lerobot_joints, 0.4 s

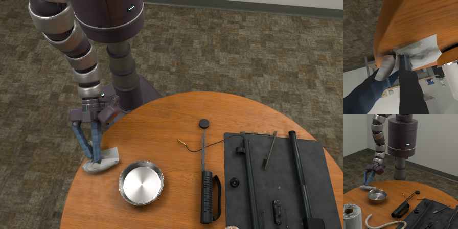R joints 34 33 11 26 -20 -25 4, 487 -388 21, 67 -46 -58, 63 76 13, 2. Torso joints 377. Camera 908 -385 873, -40 33 -86, 62 79 1
{"j1.pos": 34.3, "j2.pos": 32.9, "j3.pos": 10.9, "j4.pos": 25.9, "j5.pos": -20.1, "j6.pos": -25.2, "j7.pos": 4.1, "grip.pos": 2, "t1.pos": 377.4}

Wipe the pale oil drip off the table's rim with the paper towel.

{"j1.pos": 32.4, "j2.pos": 32.9, "j3.pos": 10.3, "j4.pos": 26.6, "j5.pos": -19.0, "j6.pos": -26.1, "j7.pos": 2.6, "grip.pos": 0, "t1.pos": 377.4}
